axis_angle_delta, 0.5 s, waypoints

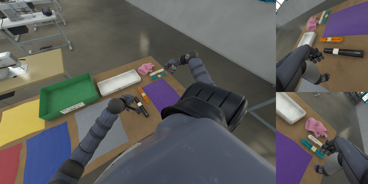R 385 -624 150, 0 0 -100, 99 -11 0, 42, tips 15 18 124, 21 75 125, 4 75 125, -12 76 122, -28 78 110. L 351 -180 123, 0 1 -100, -54 84 0, 46, tips 15 -16 124, 21 -77 125, 4 -77 125, -12 -78 122, -28 -80 110. Base. Head -40 56. Camera 104 -46 699, 43 -36 -83, -64 -77 0

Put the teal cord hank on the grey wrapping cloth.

right position: 8.6 -1.5 -8.9; rotation: -0.02 -0.01 -1.00 4.1; gripper: 4.2; thumb: 0.0 0.1 0.1; index: 0.0 0.0 0.0; middle: 0.0 0.0 0.0; ring: 0.0 0.0 0.0
left position: -0.9 -7.4 -5.5; rotation: -0.01 0.00 -1.00 35.1; gripper: 4.6; thumb: 0.0 0.1 0.0; index: 0.0 -0.1 0.0; middle: 0.0 -0.1 0.0; ring: 0.0 0.1 0.0; little: 0.0 0.0 0.0
